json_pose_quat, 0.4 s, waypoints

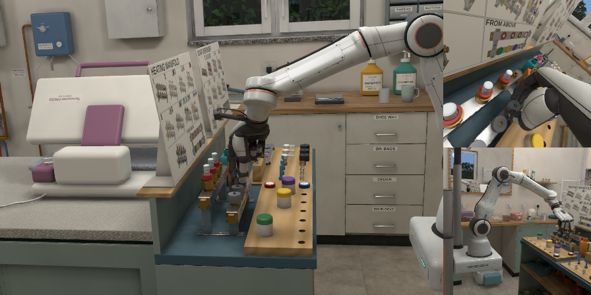R 661 -82 972, 6 5 -100, 34 -94 -3, 24, tips 22 45 175, 34 90 177, 9 91 176, -14 58 85, -30 57 77. Base. Camera 450 1349 1435, 17 -95 -25, -98 -17 -5
{"arm": {"position": [0.661, -0.082, 0.972], "rotation": [0.019, -0.984, -0.172, -0.033], "gripper": 0.024, "thumb": [0.022, 0.045, 0.175], "index": [0.034, 0.090, 0.177], "middle": [0.009, 0.091, 0.176], "ring": [-0.014, 0.058, 0.085], "little": [-0.030, 0.057, 0.077]}, "base": [0.000, 0.000, 0.000]}

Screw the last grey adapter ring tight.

{"arm": {"position": [0.663, -0.083, 0.971], "rotation": [0.011, -0.982, 0.179, -0.058], "gripper": 0.009, "thumb": [0.023, 0.062, 0.172], "index": [0.032, 0.081, 0.176], "middle": [0.008, 0.084, 0.175], "ring": [-0.015, 0.059, 0.080], "little": [-0.030, 0.058, 0.074]}}
